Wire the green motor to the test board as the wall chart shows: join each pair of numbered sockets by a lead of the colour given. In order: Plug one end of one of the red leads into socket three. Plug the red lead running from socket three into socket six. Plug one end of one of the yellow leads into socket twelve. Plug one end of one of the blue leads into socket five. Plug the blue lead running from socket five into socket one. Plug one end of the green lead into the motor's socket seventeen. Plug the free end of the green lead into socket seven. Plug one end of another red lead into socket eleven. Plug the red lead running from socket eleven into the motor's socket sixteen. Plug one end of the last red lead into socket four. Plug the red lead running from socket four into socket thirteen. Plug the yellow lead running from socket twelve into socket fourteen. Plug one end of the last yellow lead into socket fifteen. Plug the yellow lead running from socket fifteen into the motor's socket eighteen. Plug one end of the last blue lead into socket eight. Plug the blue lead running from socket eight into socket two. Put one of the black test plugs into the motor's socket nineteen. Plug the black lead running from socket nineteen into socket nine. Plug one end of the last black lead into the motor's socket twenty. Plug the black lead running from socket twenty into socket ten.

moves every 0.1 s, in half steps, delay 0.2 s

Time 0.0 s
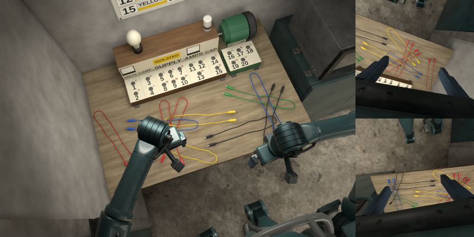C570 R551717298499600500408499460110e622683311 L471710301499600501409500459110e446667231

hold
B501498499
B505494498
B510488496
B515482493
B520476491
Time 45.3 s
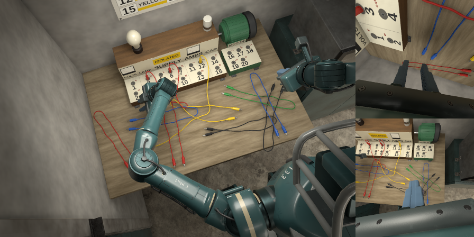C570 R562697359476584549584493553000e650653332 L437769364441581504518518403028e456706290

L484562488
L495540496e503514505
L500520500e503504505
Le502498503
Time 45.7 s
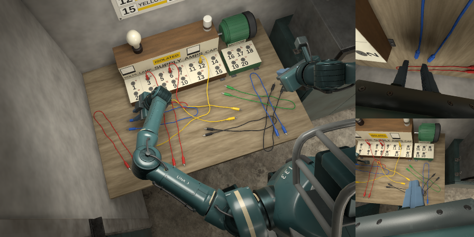C570 R561697359476584549584493553000e650653332 L428784358436577493510499400028e458712294

hold
hold
hold
hold
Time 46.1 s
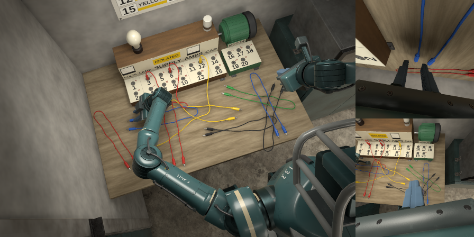C570 R561698359476584549584493553000e650653332 L428786358436577493510500400028e458713294

L489512497500496500500
L480526493500494500500
L480536493500494500500
L484534496501494502500
L492526498
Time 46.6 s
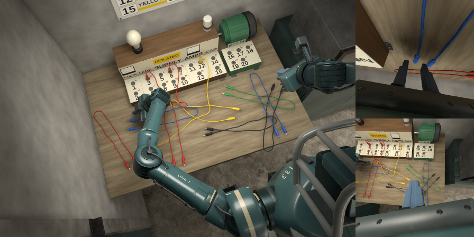C570 R562698359476584549584493553000e650653332 L426789358436577492512499401028e458714295

L497514499
L500508500
hold
L500508500499500498472
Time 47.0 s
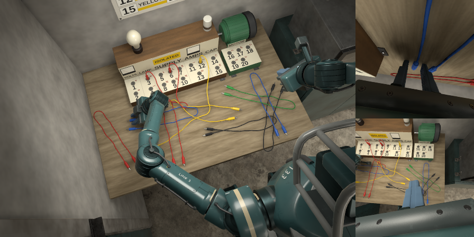C570 R562697359476584549584493553000e650653332 L424794357436576490515500401028e459717296

hold
hold
L498508497
hold
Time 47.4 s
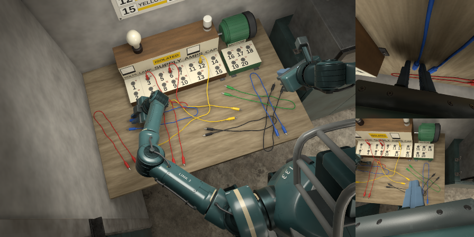C570 R562698359476584549584493553000e650653332 L424794357436576491515500401015e459717296

hold
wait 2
L502488499
L508462502502500499500
L513422506513496499500
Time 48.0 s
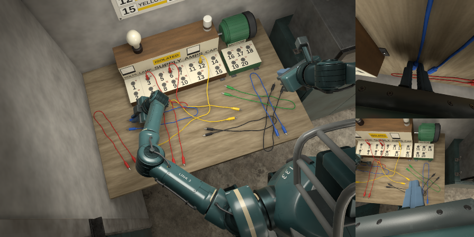C570 R562698359476584549584493553000e650653332 L424794357436576491515500401011e459717296

L517398506524490498500
L528400512545478490500
L540420521563468482500
L554442526572464477500
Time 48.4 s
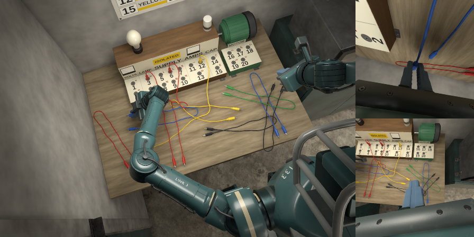C570 R562697359476584549584493553000e650653332 L428777359437578498520513403011e456710291

L564456527574462471500
L570468529571460463500
L569474532567460456500
L563476537566460450500e490506467
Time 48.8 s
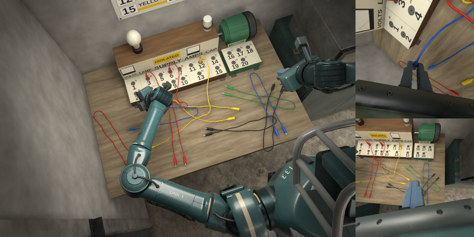C570 R561698359476584549584493553000e650653332 L439765364449582525549552430011e451707279

L556476544563460445500
L544480556560460440500
L529484566555462436500
L511488575549466432500
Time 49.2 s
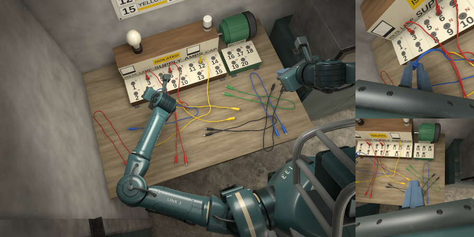C570 R562698359476584549584493553000e650653332 L452760373468579553583550475011e449709272

L499494586544470433500
L495510607531480450500
L498530619518488471500e535526596
L502556598507496489500e539526591
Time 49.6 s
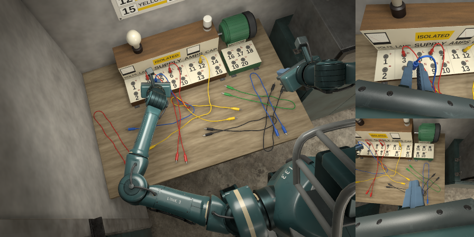C570 R561697359476584549584493553000e650653332 L454758389488567573599509508011e449714274

L501574562503498498500e533530564
L497564527
L498544508
L499524503
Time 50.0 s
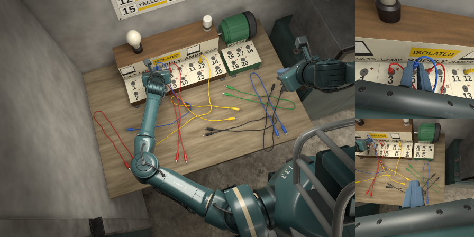C570 R562698359476584549584493553000e650653332 L454770407492564576599500511011e456720290

L500512500
L500504500
hold
hold
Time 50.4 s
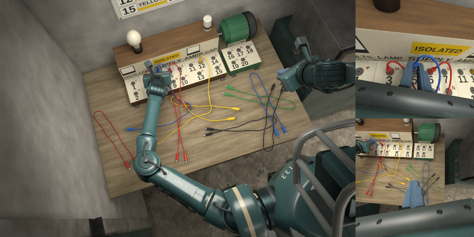C570 R561698359476584549584493553000e650653332 L454774407491564576599500511011e457723292

hold
hold
L506504499
L511510498
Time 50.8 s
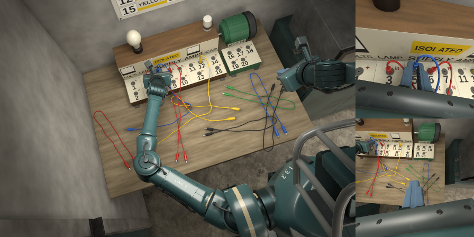C570 R561698359476584549584493553000e650653332 L454774407491564576599500511011e457723292

L509514499
L503516501
L500520500
L500520500
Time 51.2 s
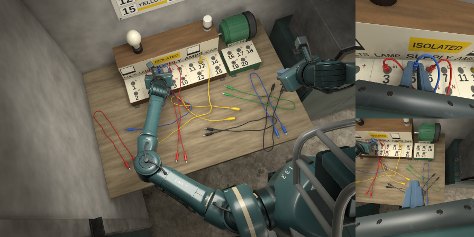C570 R561698359476584549584493553000e650653332 L456776407491564576599500511011e457724292

L499516498
hold
hold
hold
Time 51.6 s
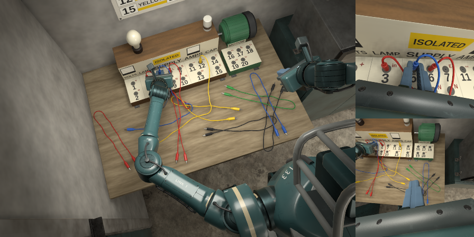C570 R562697359476584549584493553000e650653332 L456779407491564577599500511011e458725293

L499516498496500500500
L498528497493500500500
L497538495490498499500
L496546493
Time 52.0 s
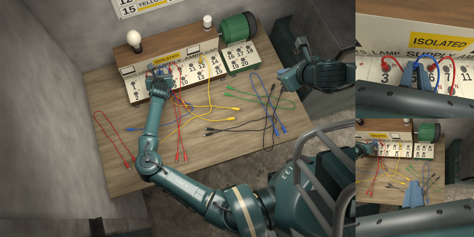C570 R562697359476584549584493553000e650653332 L456779407492564577599500511011e458725293

L495542491496500500500
L497538490498500501500
L496538493488498500500
L497538495476498498500
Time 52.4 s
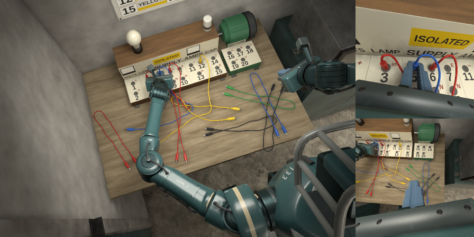C570 R562697358476584549584493553000e650653332 L456780407492563577599500511011e458726293

L496538493481500499500
L496534493493500500500
L498518497502500499500e497498495
L500504500503500501500
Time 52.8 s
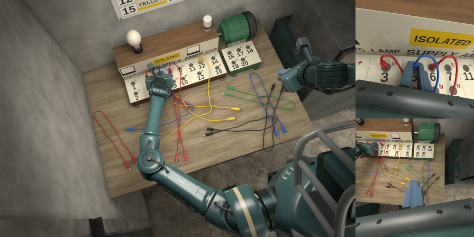C570 R562697358476584549584493553000e650653332 L456781407492566574599500511011e459726294

L500500500503500501500
hold
hold
hold
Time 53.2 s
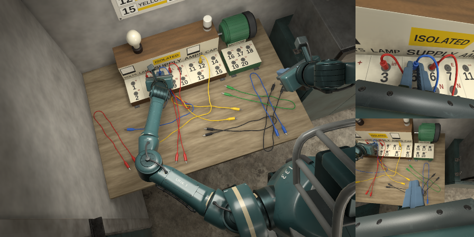C570 R561698359476584549584493553000e650653332 L456781407492564576599500511011e458725293

hold
hold
L499502503
hold
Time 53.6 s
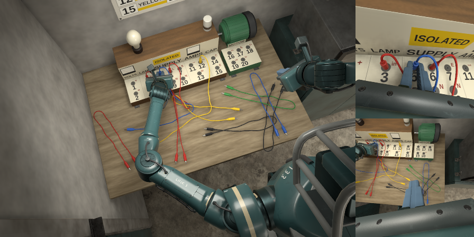C570 R561697359476584549584493553000e650653332 L456781407492564577599500511011e458725293

hold
hold
L500502500
hold
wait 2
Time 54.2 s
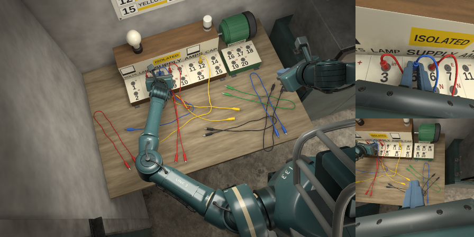C570 R562697359476584549584493553000e650653332 L456781407492564576599500511011e458725293

L501502502500500500510
L501502502500500500513
hold
hold
hold
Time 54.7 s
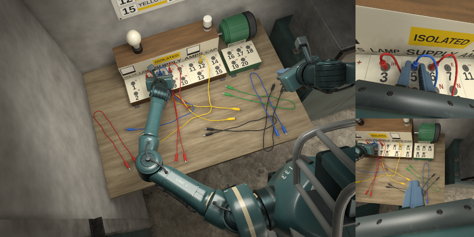C570 R561698359476584549584493553000e650653332 L456781407492564577599500511023e458725293

L499498498
L499490487
L502476471
L506450450497500499500
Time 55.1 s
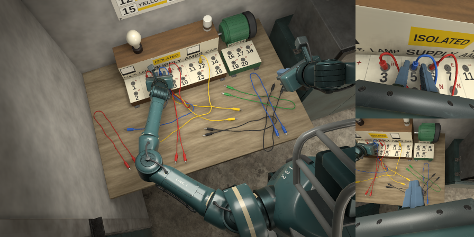C570 R561697359476584549584493553000e650653332 L456781407492564577599500511024e458725293

L505428432493500500504
L498416420487502501500
L488418415481504507500
L474442416475514524500
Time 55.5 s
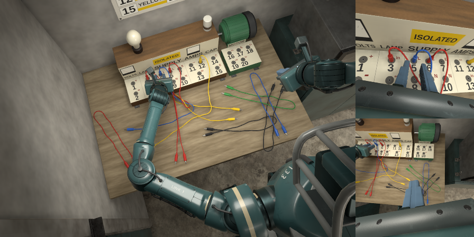C570 R561698359476584549584493553000e650653332 L456771398491565575599500511024e453720283

L461474421471524542500
L455500431467532554500
L454512441462538562500e498482489
L456518447455542563500e501478497
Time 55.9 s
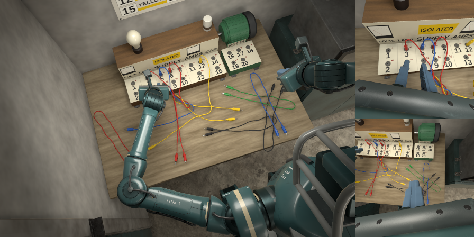C570 R562697359476584549584493553000e650653332 L452759380486575565598518501028e448713271

L457516449453544559500
L458514448449544552500
L457516449446544550500
L458516451442544547500
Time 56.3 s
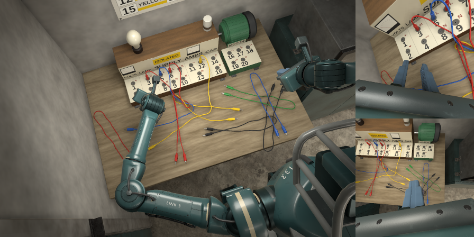C570 R562698359476584549584493553000e650653332 L442762369468582548577552464028e448710269

L460518451440544544500
L462522455437544539500
L464528458434544534500
L465542460433542527500
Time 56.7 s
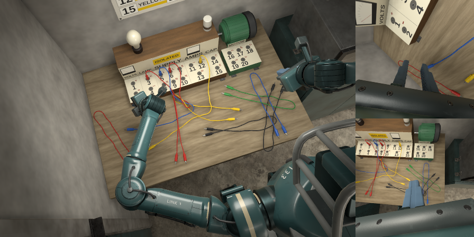C570 R561697359476584549584493553000e650653332 L435765359453583529546551427028e449708270

L468556461437538523500e510498533
L474568467455524514500e508512530
L482572478479510508500e505522520
L492562486492504502500
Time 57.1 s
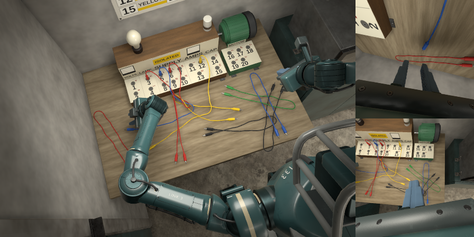C570 R561697359476584549584493553000e650653332 L427774349438578504506510401028e450708277

L497540495
L500518500
L500506500
hold
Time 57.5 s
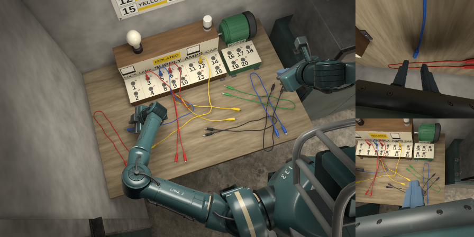C570 R561698359476584549584493553000e650653332 L424786346435576499501499400028e451711280

hold
L497512502502498499500
L494526501
L494534501
L494532501
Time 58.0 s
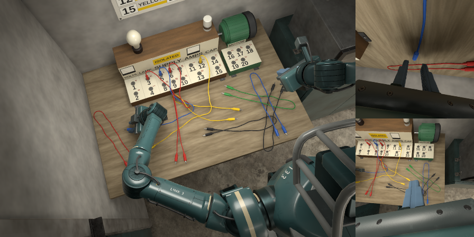C570 R561698359476584549584493553000e650653332 L424787346436576499501500400028e451712280

L496522500
L498514501
L500506500
hold
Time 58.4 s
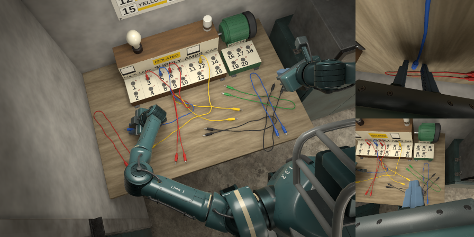C570 R561698359476584549584493553000e650653332 L422794346436577499502500400028e452715282

hold
L500506500499498498472
hold
hold
hold
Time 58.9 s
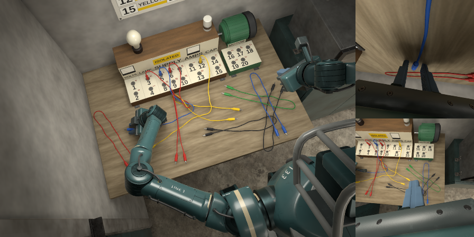C570 R562697359476584549584493553000e650653332 L422794346436577499502500400023e452715282

hold
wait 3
L504486500500500500500
R498500501500500500540 L507464505503498498500
R500500500500500500540 L511430519516492495500
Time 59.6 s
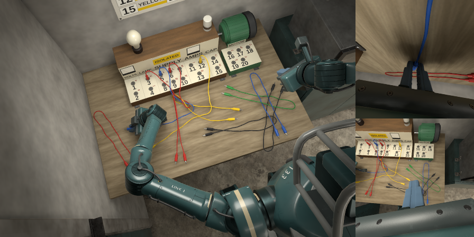C570 R562698359476584549584493553000e650653332 L423794347436577499503500400011e452715282

R502500499500500500540 L514414529528484493500
R500500500500500500540 L512416537549474485500
R500500500500500500540 L508430542564464479500
R500500500500500500540 L508440542571460471500
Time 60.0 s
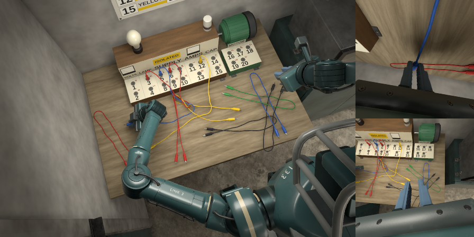C570 R561698359476584549584493553021e650653332 L425782350438579503509511401011e451711279

R500500500500500500540 L513444539570458466500
R500500500500500500540 L523448535567458461500e491496457
R500500500500500500540 L527454535564458456500
R500500500500500500540 L520462542562458448500
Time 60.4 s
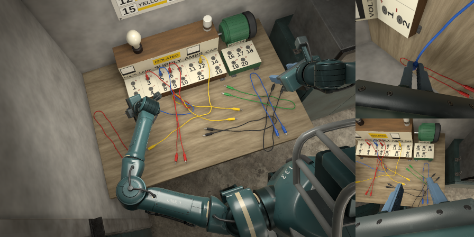C570 R562698359476584549584493553057e650653332 L427768358450582528540551424011e448710270

R500500500500500500535 L505472548557458444500
L492480553555460440500
L484484556551462436500
L477488555548464431500
